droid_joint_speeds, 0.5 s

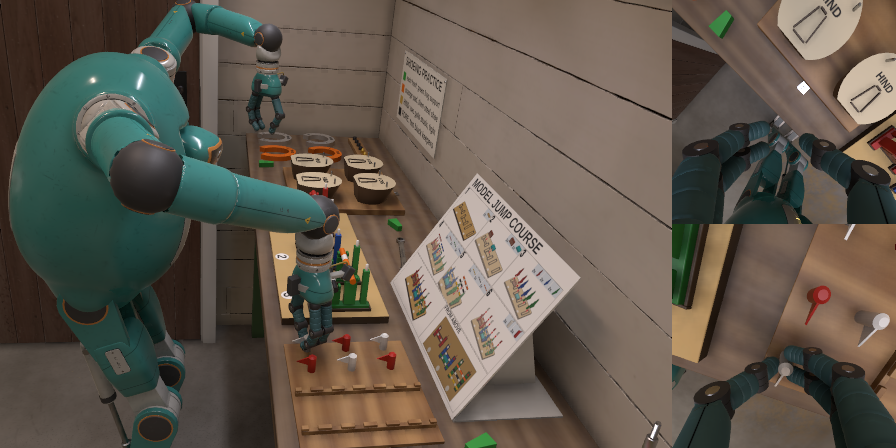R joints 59 98 -67 117 91 -67 98, 354 -420 33, 0 0 -100, 44 -90 0, 4, tips 0 -12 145, 12 8 147, -12 9 147. L joints 88 103 -68 132 -72 86 4, 316 332 189, 1 0 -100, 70 -72 1, 28, tips 0 23 145, 12 -22 146, -12 -22 147. Torso joints 478. Base. Camera 203 -1318 685, 18 89 -42, 98 -16 9

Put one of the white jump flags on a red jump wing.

[0.29, -0.08, 0.00, 0.21, 0.06, -0.24, -0.13, 1.00, 0.000, 0.003, -0.001, 0.000, -0.002, -0.001, 0.000, -0.005, -0.001, 0.00, -0.01, 0.00, -0.01, 0.00, 0.00, 0.00, 0.78, 0.000, 0.000, 0.000, 0.000, 0.000, 0.000, 0.000, 0.000, 0.000, 0.001, 0.000, 0.000, 0.000]
